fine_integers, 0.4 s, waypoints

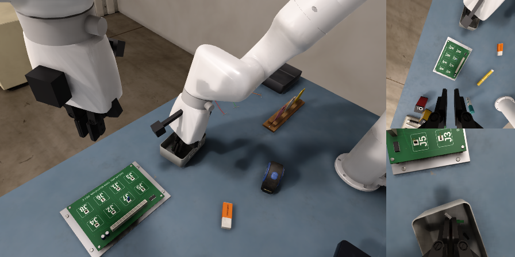R 490 -43 32, 7 25 -97, 96 -27 0, 4. L 498 183 282, 1 0 -100, -94 -34 0, 12. Camera 224 317 572, 37 -58 -72, -79 -61 9
48951,-4287,3177,-23677,-17913,-3120,424,49817,18259,28178,-25727,18008,-90,1200

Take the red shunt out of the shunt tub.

48942,-4237,6142,-23683,-17837,-3139,9,49815,18267,28169,-25724,18017,-88,1200
